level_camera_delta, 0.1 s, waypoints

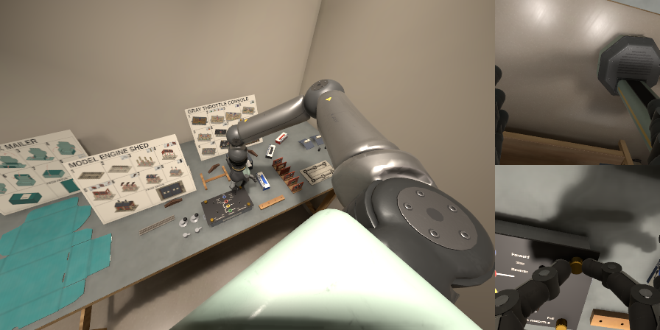R -34 675 452, 1 100 1, 75 -1 66, 9, tips 0 -15 145, 23 78 145, 0 11 146, -23 80 145. L -547 355 -134, 0 100 0, 82 0 57, 126, tips 0 76 145, 23 -74 147, 0 -74 147, -23 -74 147. Base. Head -34 49. Camera 739, 0 75 66, 100 0 0

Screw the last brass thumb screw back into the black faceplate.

R500503500500501499491t500507497i500501499m500489495r500500500 L499500500500500500500 B500500500 E501500
